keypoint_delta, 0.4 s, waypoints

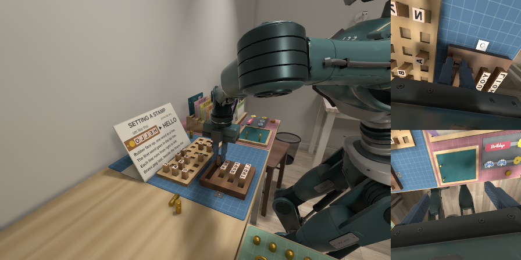R 273 156 791, 0 100 0, 38 0 92, 110. L 80 343 551, -1 100 0, 88 0 -47, 15. Base. Camera 387, 0 40 91, 100 1 0

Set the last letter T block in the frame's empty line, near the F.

R500500500 L500504501487500507513500493 B500500500
